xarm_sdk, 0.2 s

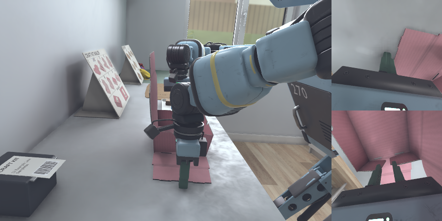R 493 -181 82, -9 0 -100, 99 -7 -9, 30. L 503 236 12, -1 0 -100, -2 -100 0, 0. Base. Camera 573 792 343, -3 -96 -27, -100 1 6
right.set_servo_cartesian([493.0, -181.2, 81.7, -175.0, 0.3, 86.1])
right.set_gripper_position(234)
left.set_servo_cartesian([502.6, 236.4, 12.0, -179.8, 0.4, -1.3])
left.set_gripper_position(0)
base.move(0.0, 0.0, 0.0)

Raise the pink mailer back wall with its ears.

right.set_servo_cartesian([493.0, -182.3, 70.7, -174.5, 0.4, 86.0])
right.set_gripper_position(248)
left.set_servo_cartesian([504.2, 235.6, 8.5, -179.7, 0.3, -1.3])
left.set_gripper_position(3)
base.move(0.2, 0.0, 0.0)
